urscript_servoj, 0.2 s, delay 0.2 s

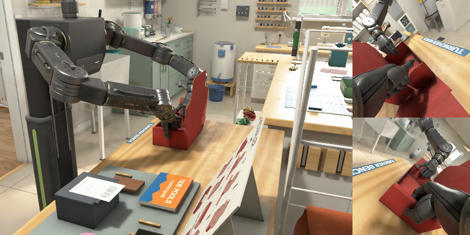R joints 72 42 -93 86 117 -48 -64, 507 -102 51, 0 10 -99, 1 99 10, 4, tips 13 29 103, 19 46 103, 5 46 102, -9 37 47, -18 35 43. L joints 63 41 -79 83 104 -59 -61, 509 120 39, -2 -2 -100, 1 100 -2, 0, tips 54 -80 67, 19 -41 59, 5 -42 62, -10 -39 58, -24 -38 51. Torso joints 760. Base. Camera 879 -1169 535, -29 89 -34, 95 31 2
servoj([1.2563, 0.7365, -1.6224, 1.5005, 2.0354, -0.8312, -1.1148]) # right
rq_move(241) # right
set_thumb([0.013, 0.029, 0.103]) # right
set_index([0.019, 0.046, 0.103]) # right
set_middle([0.005, 0.046, 0.102]) # right
set_ring([-0.009, 0.037, 0.047]) # right
set_little([-0.018, 0.035, 0.043]) # right
servoj([1.0926, 0.7174, -1.3725, 1.4498, 1.8217, -1.0323, -1.0649]) # left
rq_move(255) # left
set_thumb([0.054, -0.080, 0.067]) # left
set_index([0.019, -0.041, 0.059]) # left
set_middle([0.005, -0.042, 0.062]) # left
set_ring([-0.010, -0.039, 0.058]) # left
set_little([-0.024, -0.038, 0.051]) # left
set_torso([0.760])
set_base([0.000, 0.000, 0.0000])

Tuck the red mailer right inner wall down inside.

servoj([1.3063, 0.6957, -1.6838, 1.4984, 1.9429, -0.8428, -1.0067]) # right
rq_move(255) # right
set_thumb([0.014, 0.052, 0.093]) # right
set_index([0.018, 0.041, 0.101]) # right
set_middle([0.005, 0.043, 0.101]) # right
set_little([-0.018, 0.034, 0.044]) # right
servoj([1.0861, 0.7012, -1.3838, 1.4174, 1.8179, -1.0414, -1.0717]) # left
set_index([0.018, -0.042, 0.061]) # left
set_middle([0.004, -0.042, 0.062]) # left
set_ring([-0.010, -0.039, 0.059]) # left
set_torso([0.759])
set_base([0.000, 0.000, 0.0003])
